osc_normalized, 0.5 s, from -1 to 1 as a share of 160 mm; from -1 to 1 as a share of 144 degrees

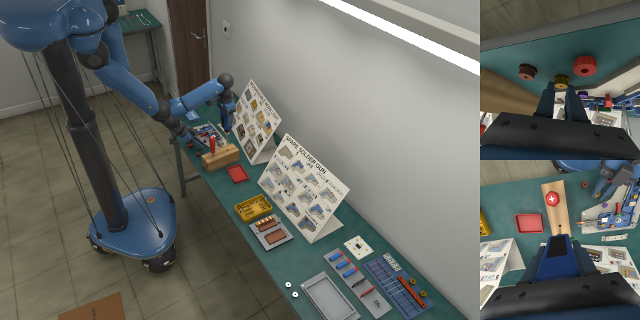R 580 -105 258, 0 0 -100, -40 91 0, 46. L 446 6 28, 64 -6 -77, 9 100 0, 22. Base. Camera 403 -1487 1289, 13 72 -68, 99 -17 1

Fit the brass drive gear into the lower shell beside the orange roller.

[0.000, 0.000, 0.000, 0.000, 0.000, 0.000, 0.23, 0.001, -0.001, 0.064, 0.001, 0.000, 0.000, 0.68, 0.000, 0.000, 0.000]
